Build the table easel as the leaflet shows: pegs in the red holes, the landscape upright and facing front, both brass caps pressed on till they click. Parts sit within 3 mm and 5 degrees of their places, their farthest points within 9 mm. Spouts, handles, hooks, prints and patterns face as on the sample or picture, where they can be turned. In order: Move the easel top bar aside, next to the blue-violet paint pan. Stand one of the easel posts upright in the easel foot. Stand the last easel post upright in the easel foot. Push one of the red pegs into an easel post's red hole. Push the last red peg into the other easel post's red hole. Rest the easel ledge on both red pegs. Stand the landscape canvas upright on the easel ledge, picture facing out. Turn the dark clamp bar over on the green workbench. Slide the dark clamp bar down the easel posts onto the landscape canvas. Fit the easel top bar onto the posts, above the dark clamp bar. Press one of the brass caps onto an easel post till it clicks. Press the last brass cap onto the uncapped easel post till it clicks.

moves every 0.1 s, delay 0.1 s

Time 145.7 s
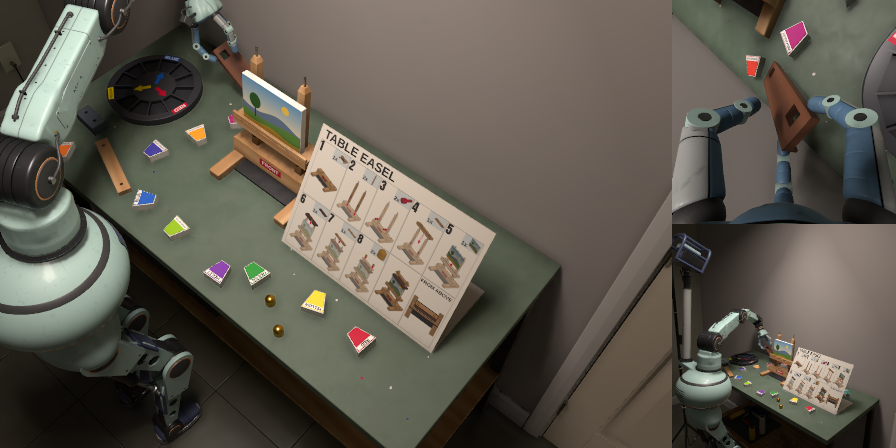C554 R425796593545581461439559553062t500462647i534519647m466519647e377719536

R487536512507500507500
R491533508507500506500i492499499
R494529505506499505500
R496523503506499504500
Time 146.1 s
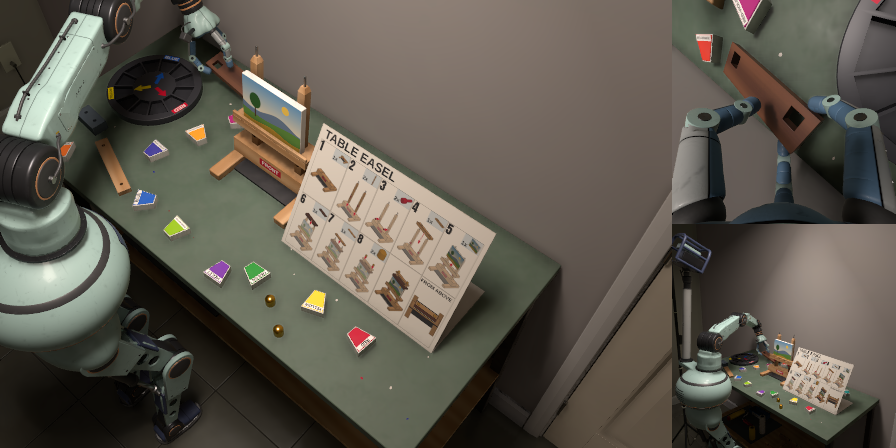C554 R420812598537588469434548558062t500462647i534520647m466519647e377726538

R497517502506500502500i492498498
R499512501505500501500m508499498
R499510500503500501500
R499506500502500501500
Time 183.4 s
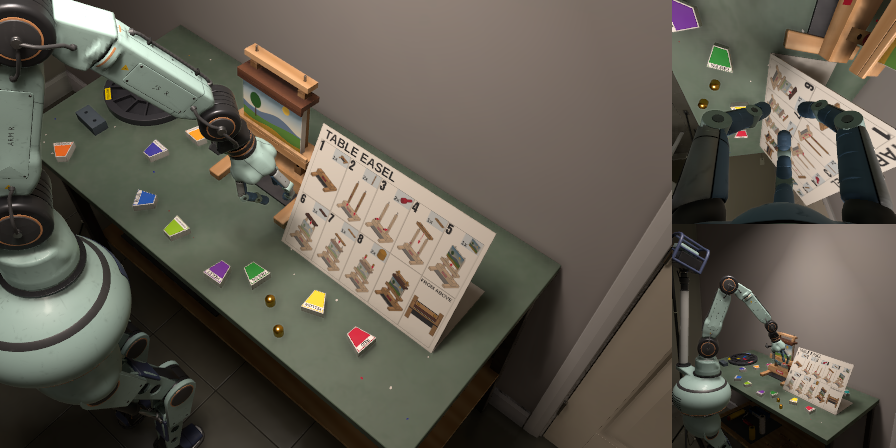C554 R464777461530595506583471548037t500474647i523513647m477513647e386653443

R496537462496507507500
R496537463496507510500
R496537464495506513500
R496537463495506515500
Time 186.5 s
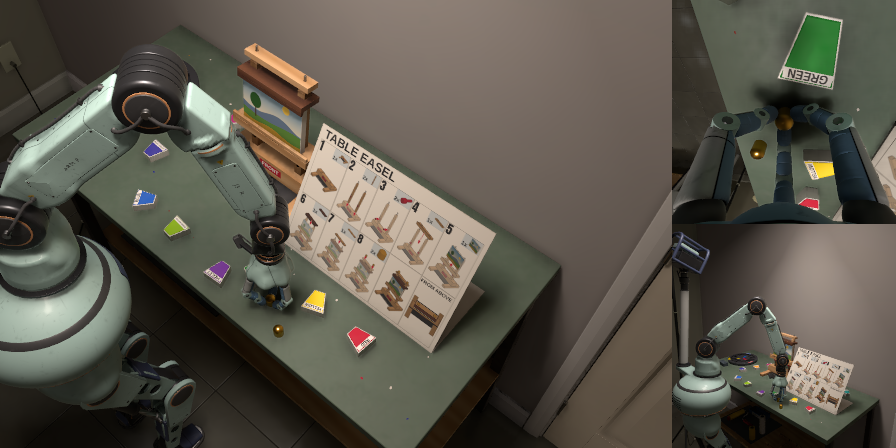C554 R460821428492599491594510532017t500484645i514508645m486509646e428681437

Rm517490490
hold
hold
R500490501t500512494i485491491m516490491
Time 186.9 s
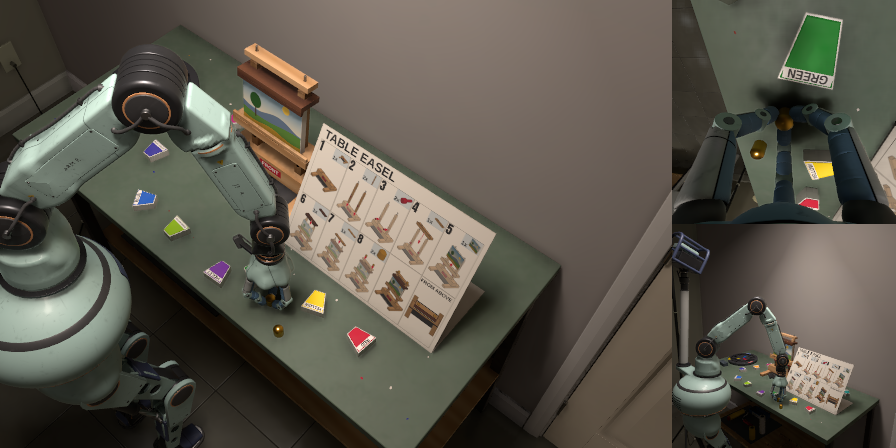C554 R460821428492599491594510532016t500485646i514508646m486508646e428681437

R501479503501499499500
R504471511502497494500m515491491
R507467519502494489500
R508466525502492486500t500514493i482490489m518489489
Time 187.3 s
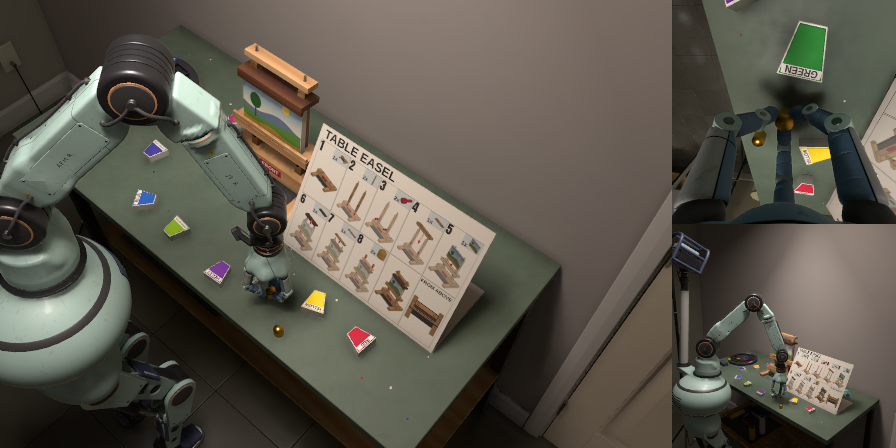C554 R461814430496600492594506534016t500484646i514508646m486508646e422675438

R509466528503491485500t500516492i480489488m520488488
R509464531503491485500t500516491i479488487m521487487
R509461532503491487500m520487487
R509461532502491490500i480489487
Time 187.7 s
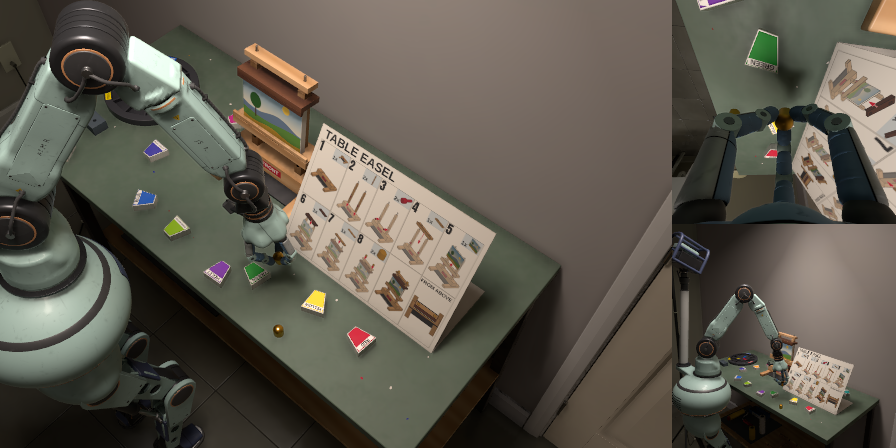C554 R466798442519598497588484546016t500485646i514508646m486508646e407663442

R509461533502491492500
R510461534502490494500
R510462534502490496500
R509462534501491497500
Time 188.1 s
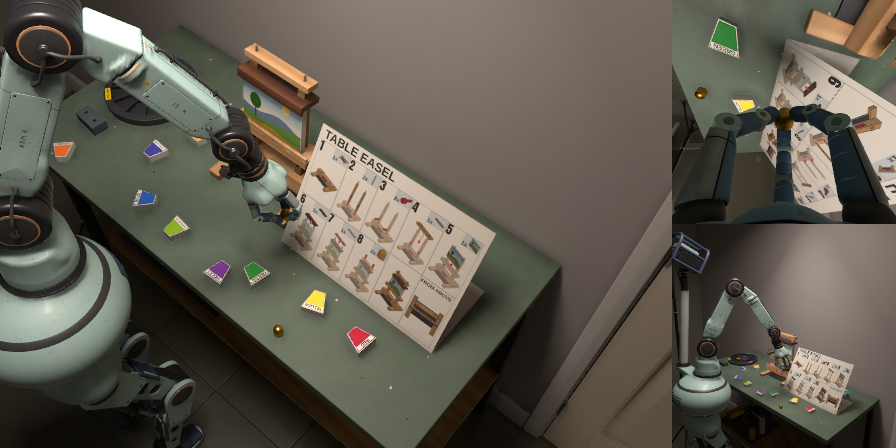C554 R470781457532595503577472557015t500485645i513508645m486508646e394656443

R509462535501491498500
R508462535501490499500
R507461534501490500500
R505461533500490501500
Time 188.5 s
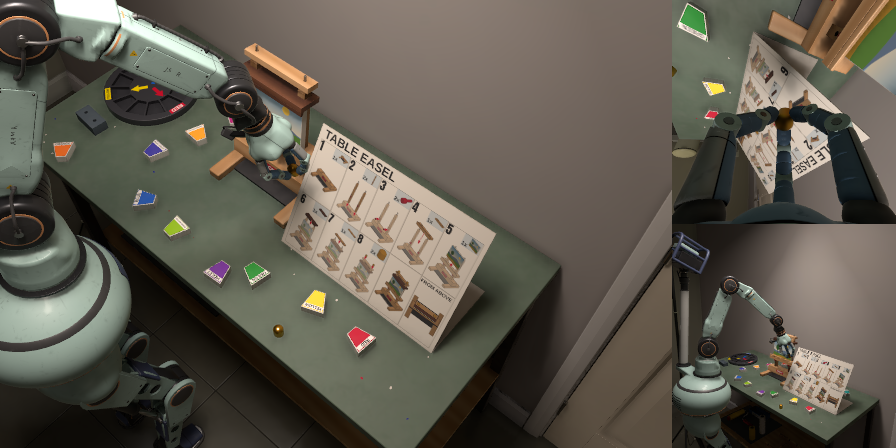C554 R474764472534594509568469567015t500485645i513508645m486508646e386654444

R504460533499491502500
R505461533498491504500
R505462533497491506500
R506469531496492507500i480488486
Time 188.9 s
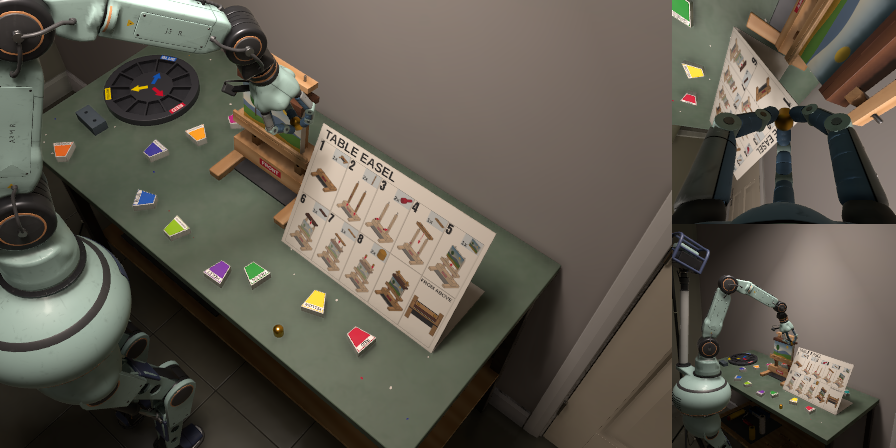C554 R476747487529595512558473576015t500485645i513508645m486508646e385653446

R507475530496492508500
R507481528496493508500
R507485527495493508500
R506490525495494508500
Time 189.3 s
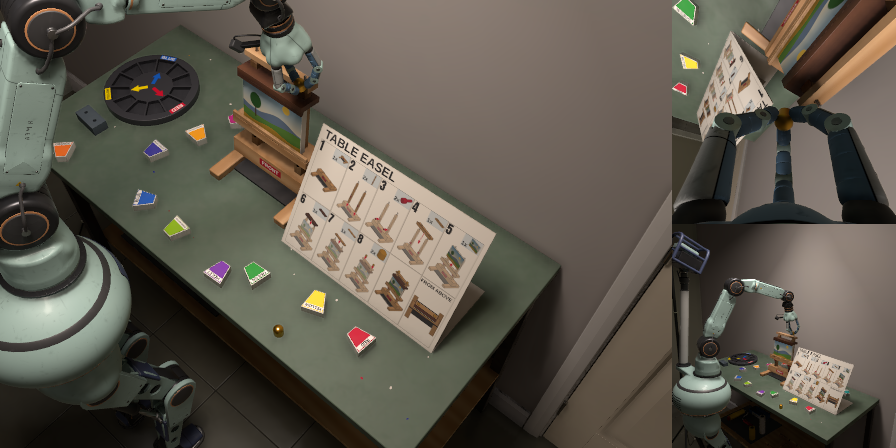C554 R478735500516598508551485584015t500485646i513508645m486508646e393658453

R505495523496495508500
R505502519497496506500
R505507515498497503500
R503505508
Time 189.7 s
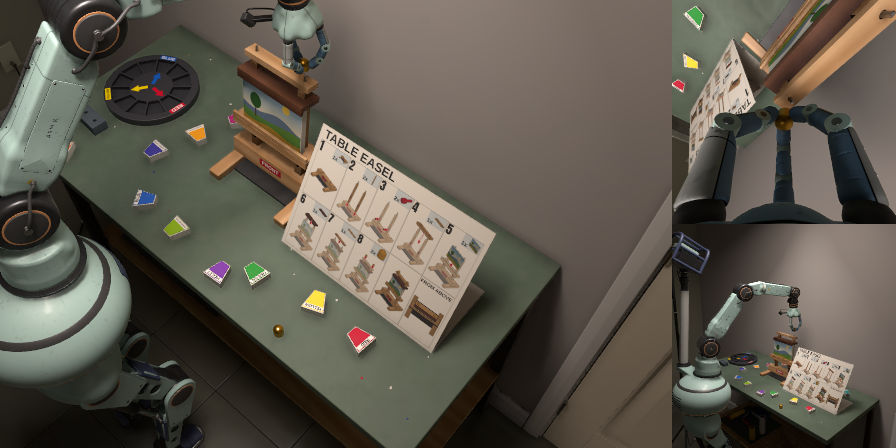C554 R480733510505600502546496589015t500485646i513507645m486508646e404667462

hold
hold
hold
R501500500
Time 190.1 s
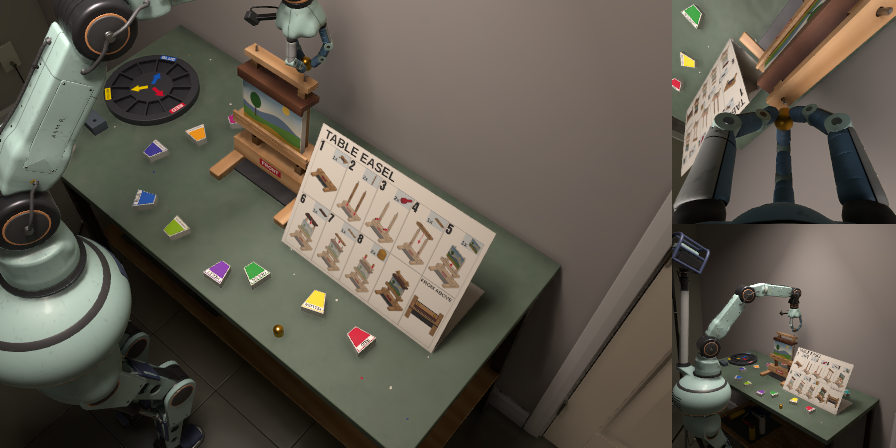C554 R481734512504600501545497589015t500485646i513507645m486508646e405669463

hold
hold
hold
R500501500500500501500
R499503501498500502500
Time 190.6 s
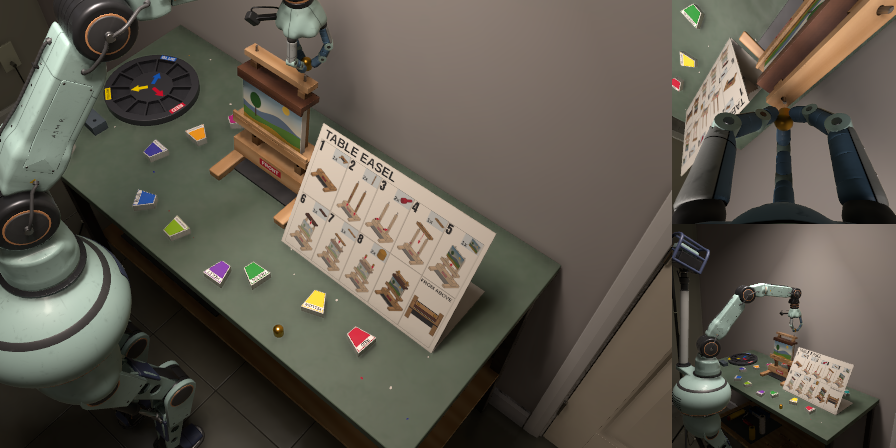C554 R481734512504600501545497589015t500485646i513507645m486508646e405669463

R499505501497501502500
R499506502496501503500
R499505502496500503500
R499505502496500503500
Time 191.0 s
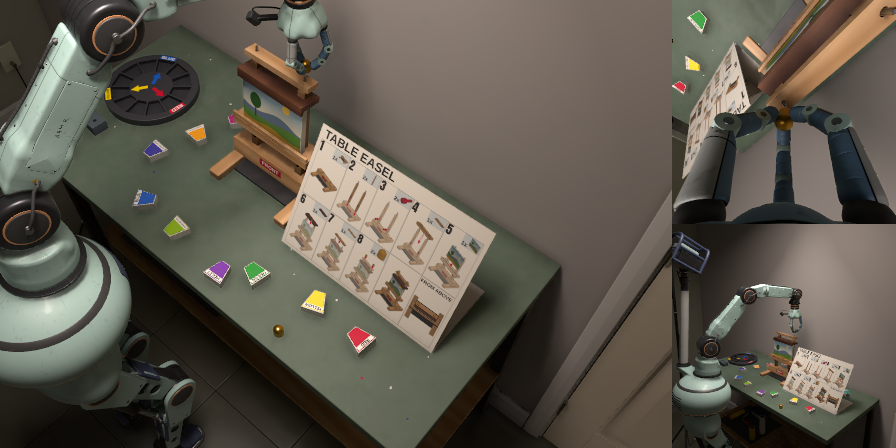C554 R480736512501600497545502589015t500485646i513507645m486508646e408671465

R499505501496500503500
R500506501496500502500
R500506501497500502500
R500505501498500502500
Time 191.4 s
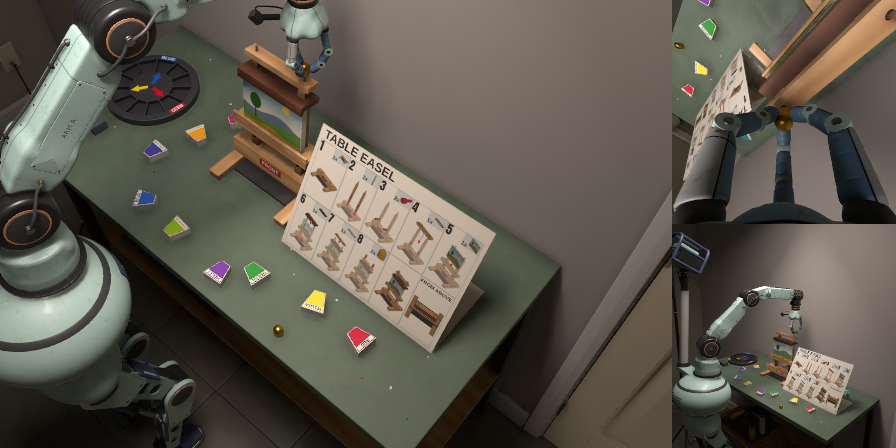C554 R480738513497600491545509589015t500485646i513507645m486508646e410675468

R500505500499500502500
R500506499499500501500
R500507499499500501500t500517491i480487487m521489487
R500509499i480486486m522488486
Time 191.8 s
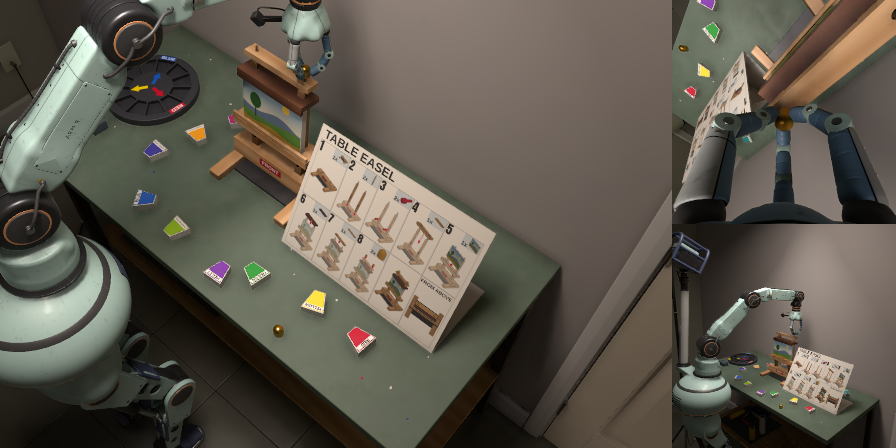C554 R480740513495599489545512589015t500485645i513508645m486507645e412677470

R500510499t500518490i479486485
R501500500500500500500i477487484m524487484
Ri476487484
hold
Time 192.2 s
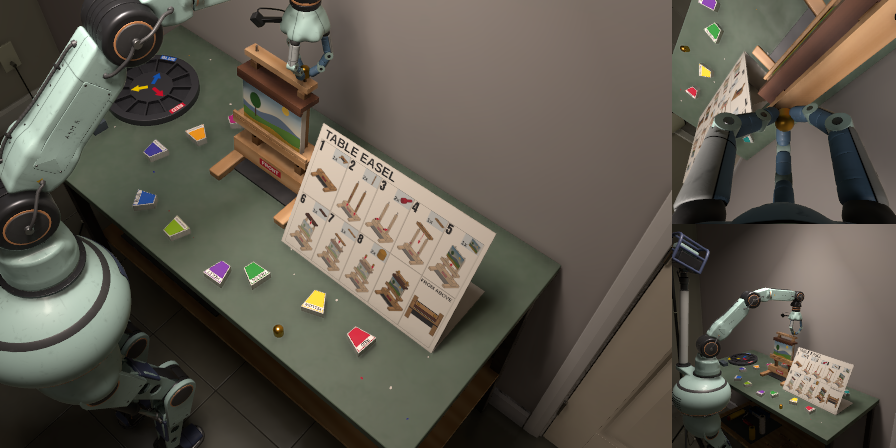C554 R480740512495599489545513589015t500485645i514508645m487507645e412678470

hold
hold
hold
R499497499502501499500
R498493498504501497500
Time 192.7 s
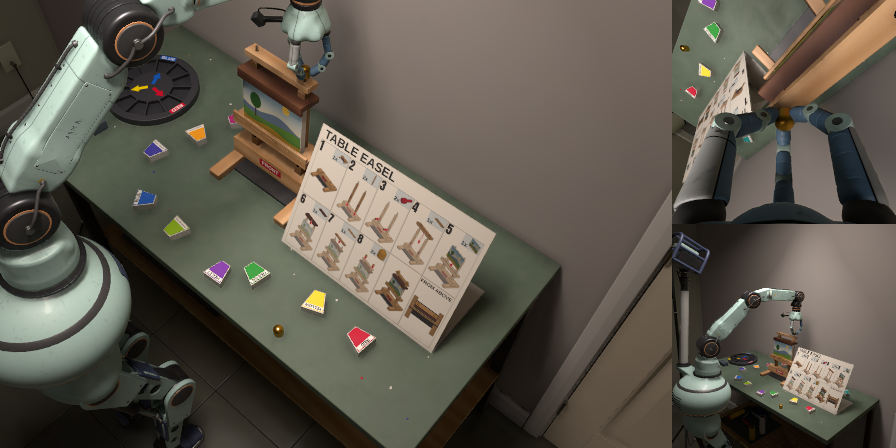C554 R480740512495599489545512589015t500485645i514508645m487507645e412678470

R498490497505500495500
R498489497506500495500
R498489498506500495500
R498491498505500496500
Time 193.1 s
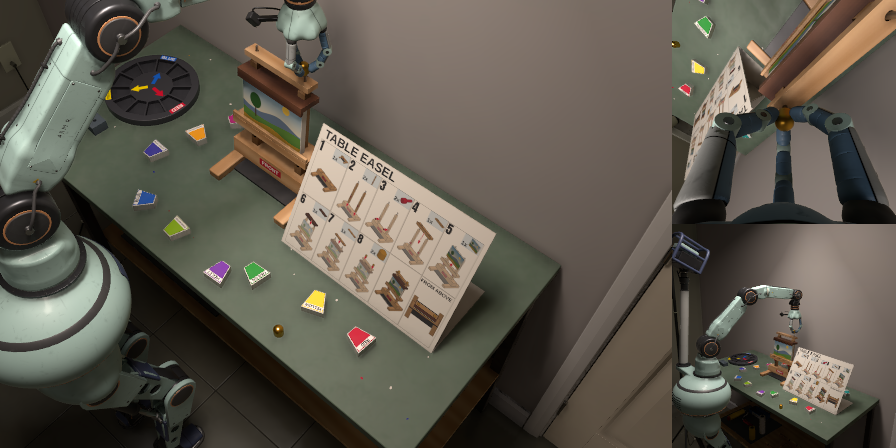C554 R480737512500600496546503589015t500485645i514508645m487507645e407671466

R498495499
hold
hold
hold
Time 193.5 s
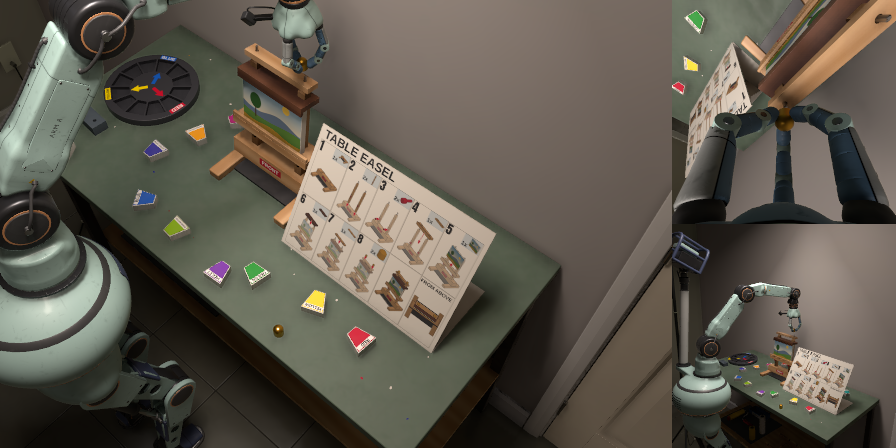C554 R479734511504600501546498589015t500485645i514508645m487507645e404668463

R500500500500500499500
hold
hold
R500500500
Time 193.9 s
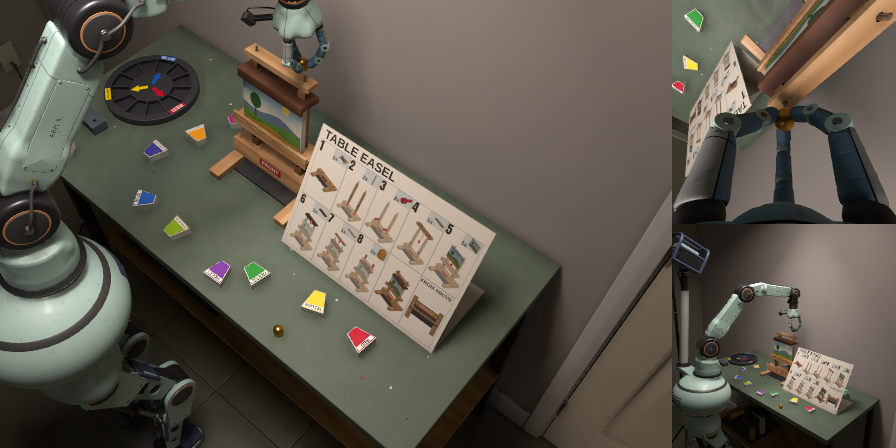C554 R479734511505600500546497589015t500485645i514508645m487507645e404668463

R501502500499500502500
R501504501498500503500
R502506501498500503500
R502506501498500503500
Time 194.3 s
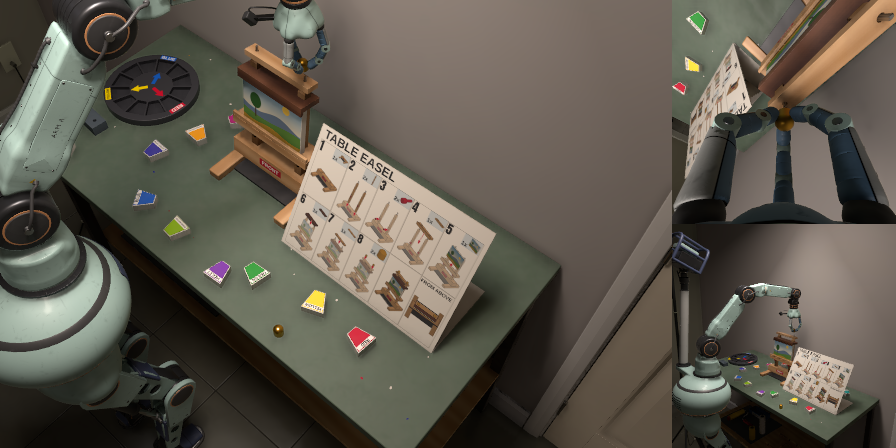C554 R479735511502600499546500589015t500485645i514508645m487507645e406669464

R501505501498500503500
R501505501498500503500
R501506501498499503500
R501506501498499503500i477486484m524486484
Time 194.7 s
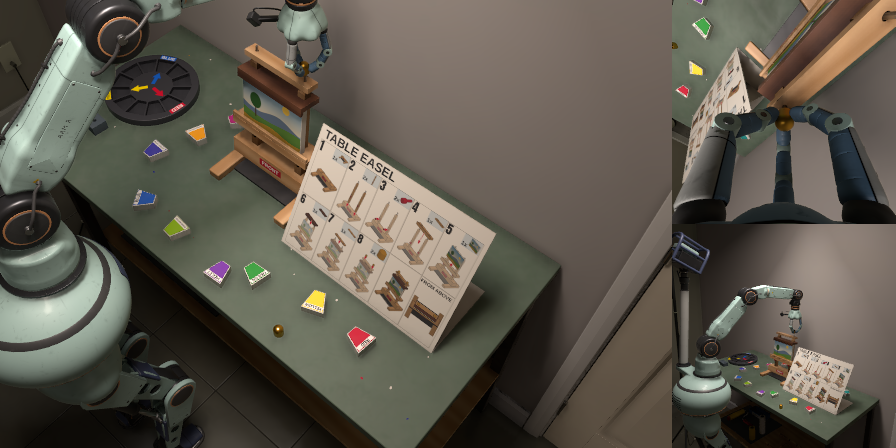C554 R480738512498600496546505589015t500485645i514508645m487507645e409673466

R501505500498500502500
R500505500
R500506500499500501500
R500505500499500501500
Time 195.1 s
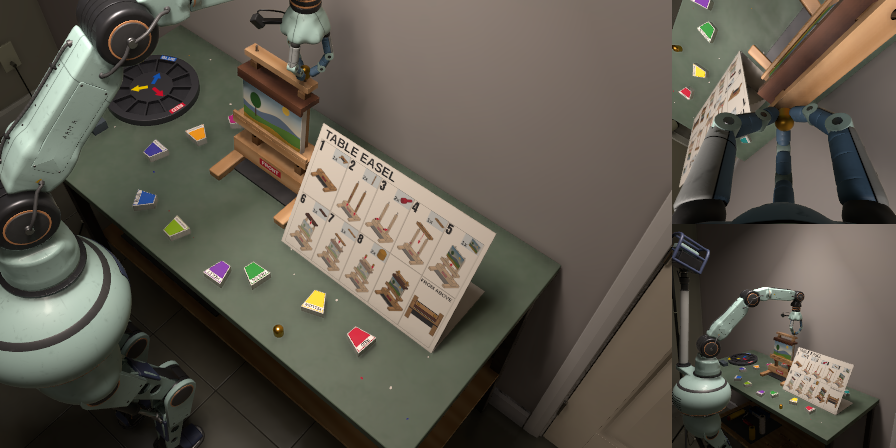C554 R480740512495600493545508589015t500485645i514508645m487507645e411675468

R500506500
R500506499
R499505499
R499505499500500501500
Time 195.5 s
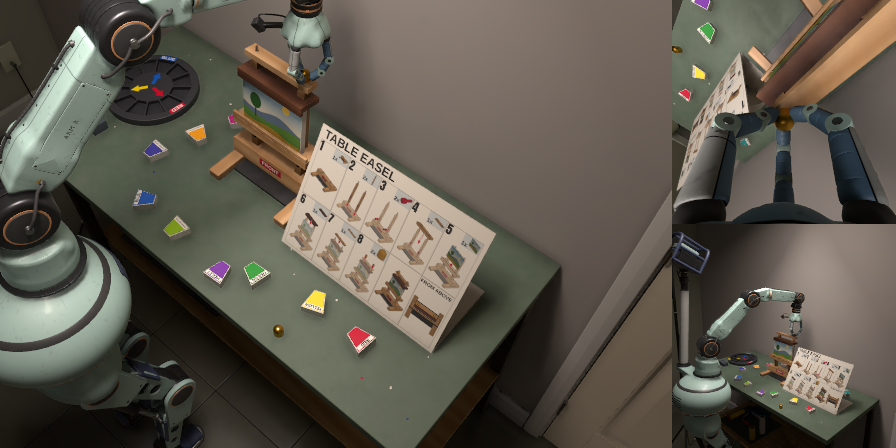C554 R480743512494600492545510589015t500485645i514508645m487507645e412676468

R500506499
R500508500
R500510500
R501500500500500500500
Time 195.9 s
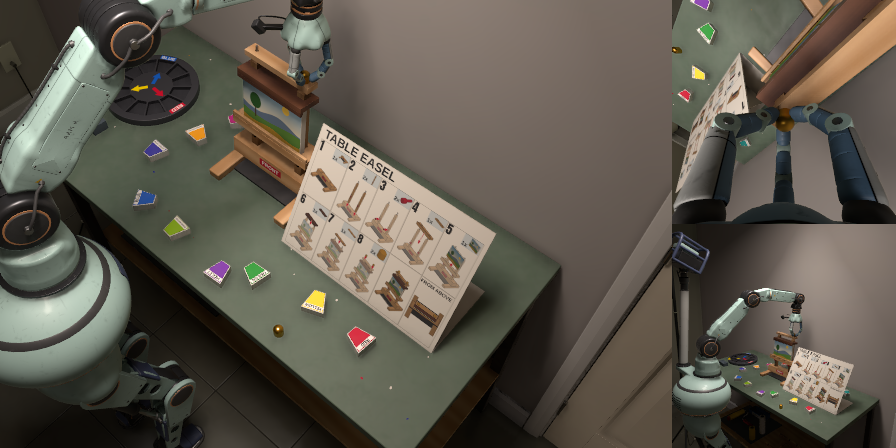C554 R480743511493600493545510589014t500486645i514508645m487507645e412676468

Rt500518490i476486483
R500501501
hold
hold
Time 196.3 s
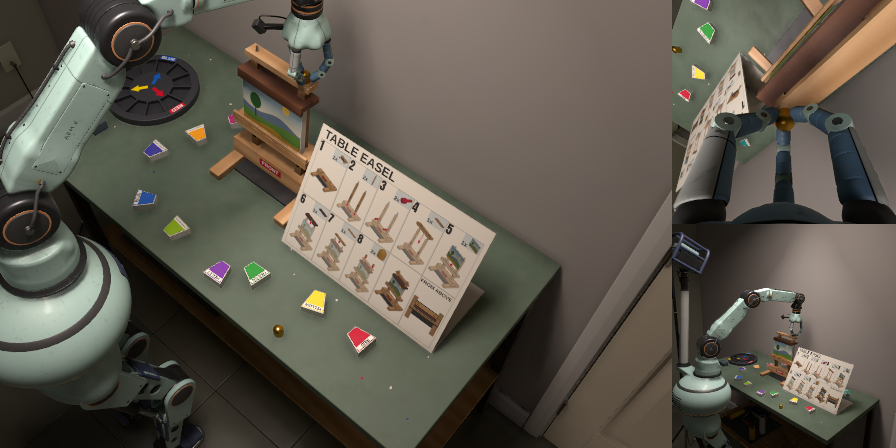C554 R480743512493599492545510589014t500486645i514508645m487507645e412676468

hold
Ri477486484m524487484
R500501500t500509496i488493494m512493494
Rt500499500i500500501m500500501
Rt500498500i502501500m498501500
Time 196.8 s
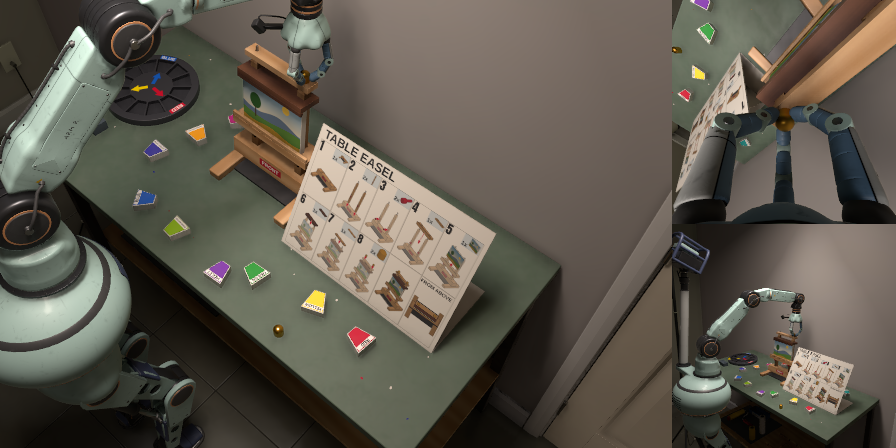C554 R480743512493599492545510589015t500485645i514508645m486507645e412676468

Rt500496500i503502500m497502500
Rt500491501i507504500m493504500
Rt500490501i508505500m492505500
Rt500493501i507504501m494504501
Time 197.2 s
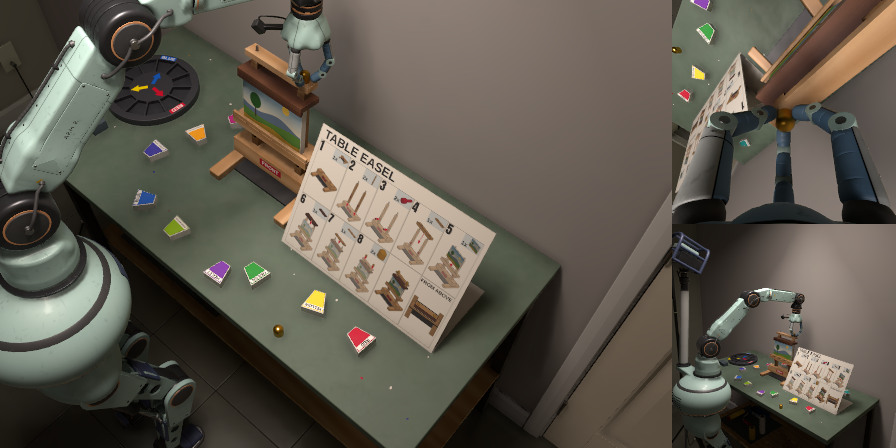C554 R480743512493599492545510589024t500480645i517510646m483510646e412676468

hold
hold
R500495500502500498500i501500500m501500500
R500489500505500495500t500504499i496497499m505497498
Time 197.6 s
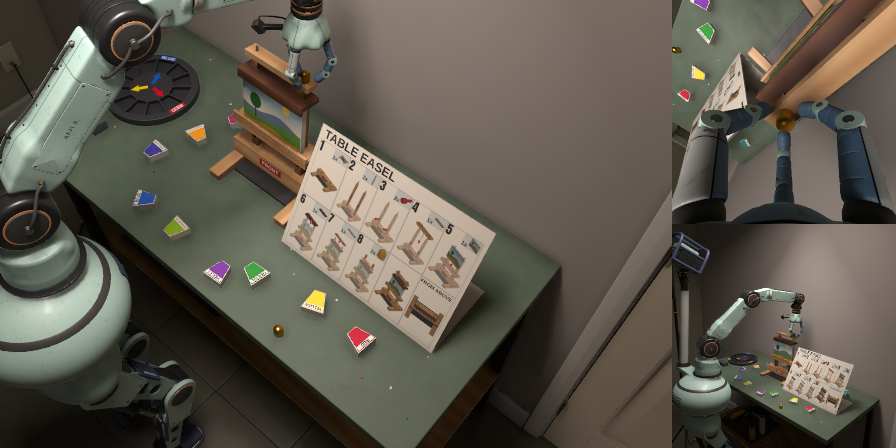C554 R480743512493600493545510589038t500473646i523514646m477513647e412676468

R500481499508500492500t500507498i491495497m509495497
R500477495510501491500m508495497
R501479481509504490500t500497501i503502501m496502501
R502485467508508490500
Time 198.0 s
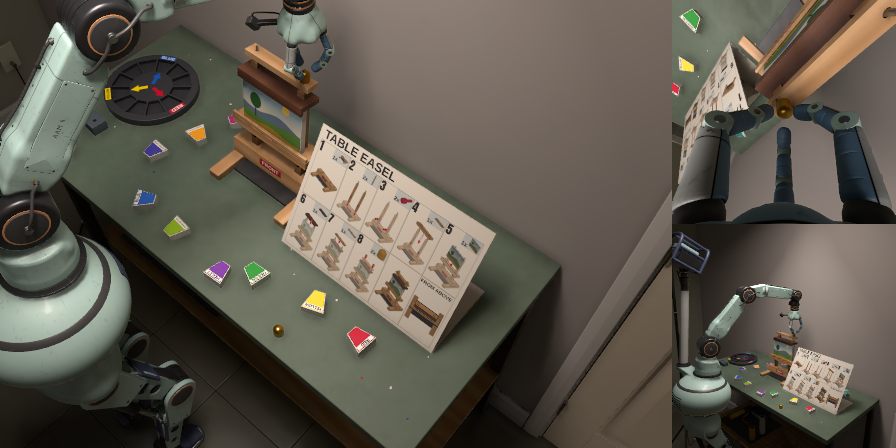C554 R480736511503600504546495589023t500479645i517510644m484509644e405668462

R499495461506509490500
R497504461505509491500i502501501m497502501
R496513461504508491500
R496521462503508492500
